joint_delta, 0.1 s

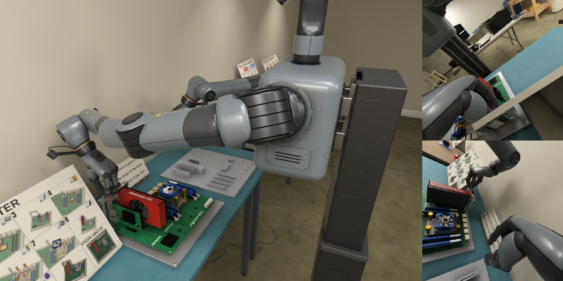R joints 27 71 -39 124 63 -53 12, 534 -185 209, 0 0 -100, 74 67 0, 7, tips 16 30 124, 25 63 125, 6 44 74, -13 40 67. L joints 70 21 -62 39 92 -113 -146, 596 165 150, 0 0 -100, 100 4 0, 3, tips 17 -37 123, 24 -57 124, 6 -57 124, -13 -42 57. Torso joints 778. Base. Camera -33 741 702, 37 -83 -43, -91 -41 0

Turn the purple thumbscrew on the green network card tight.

R498502501502500501501501t500500500i500499500m500500500r500500499 L497507501517501497514497t500488496i499506498m500507497r500500500 B500500500
